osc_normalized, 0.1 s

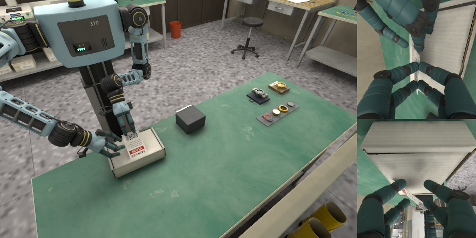R 482 -65 114, 2 67 -74, -100 3 0, 28, tips 20 -24 132, 19 20 131, -19 20 131, -19 -19 131. L 455 1 139, 68 -3 -73, -73 3 -69, 0, tips 18 9 129, 19 -2 127, -19 -3 127, -19 8 129. Base. Camera 1033 -84 752, -62 35 -70, 51 86 -1

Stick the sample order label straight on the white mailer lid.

[0.026, 0.048, 0.012, 0.000, 0.000, 0.000, 0.57, 0.000, 0.000, 0.000, 0.000, 0.000, 0.000, 0.000, 0.000, 0.000, 0.000, 0.000, 0.000, -0.027, 0.000, -0.042, -0.003, -0.069, 0.001, 1.00, 0.000, 0.000, 0.000, 0.000, 0.000, 0.000, 0.000, -0.007, 0.001, 0.000, 0.000, 0.000, 0.000, 0.000, 0.000]
